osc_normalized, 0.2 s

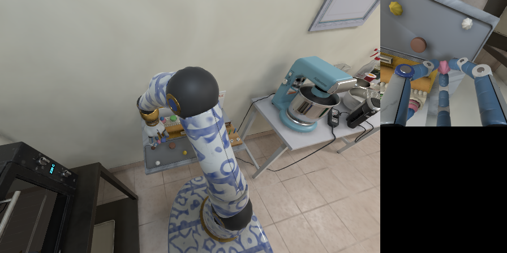R 447 189 102, 0 0 -100, 18 98 0, 18, tips 0 -17 147, 15 9 147, -14 9 146. Base. Head -14 51. Camera 13 132 723, 61 -16 -78, -25 -97 0

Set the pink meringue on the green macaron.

[0.168, -0.174, 0.115, 0.007, 0.000, -0.181, 0.95, 0.000, 0.000, 0.000, 0.000, 0.000, 0.000, 0.000, 0.000, 0.000, 0.000, 0.000, 0.000, 0.000, 0.000]
